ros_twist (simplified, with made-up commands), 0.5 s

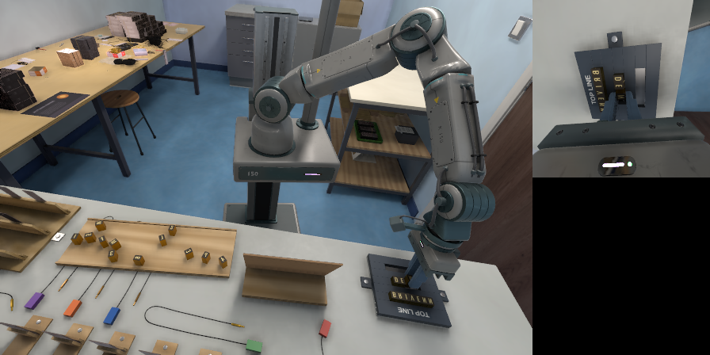R 534 296 844, 15 -3 -99, -97 20 -16, 16. Base. Camera 793 -91 1381, -74 8 -66, 5 100 6

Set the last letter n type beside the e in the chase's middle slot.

twist: {linear: {x: 0.008, y: -0.007, z: -0.018}, angular: {x: 0.05, y: 0.25, z: 0.00}}
gripper: {position: 0.000}
cmd_vel: {linear: {x: 0.000, y: 0.000}, angular: {z: -0.002}}
